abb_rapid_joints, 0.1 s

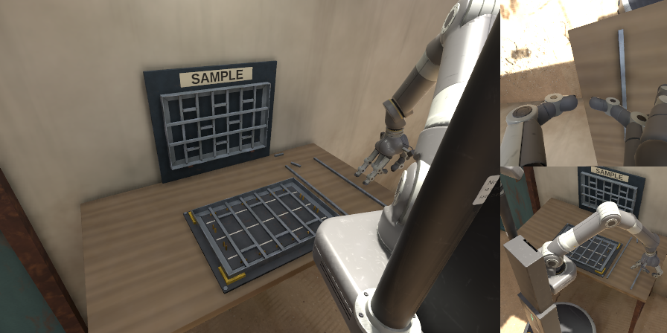R joints 41 43 13 99 -43 42 -110, 552 -350 101, 0 -22 -98, -5 97 -22, 18, tips 0 -22 158, 30 125 157, 0 19 160, -30 123 158. Torso joints 808. Base. Camera -218 421 680, 82 -20 -53, -22 -98 3
MoveAbsJ [41.4,43.2,12.6,98.6,-43.5,41.9,-109.9], vmax, fine, tool0;
g_MoveTo 18.3;
Set_thumb [0.0,-22.1,158.3];
Set_index [30.3,124.9,156.8];
Set_middle [0.0,19.4,160.2];
Set_ring [-30.3,123.3,158.3];
Set_torso [807.9];
Set_base [0.0,0.0,0.0];

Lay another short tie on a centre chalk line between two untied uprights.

MoveAbsJ [41.8,43.6,12.5,98.0,-43.5,42.3,-110.4], vmax, fine, tool0;
g_MoveTo 18.9;
Set_thumb [0.0,-22.0,158.3];
Set_index [30.3,125.4,156.8];
Set_middle [0.0,19.6,160.4];
Set_ring [-30.3,125.2,157.2];
Set_base [28.1,-0.2,-0.8];
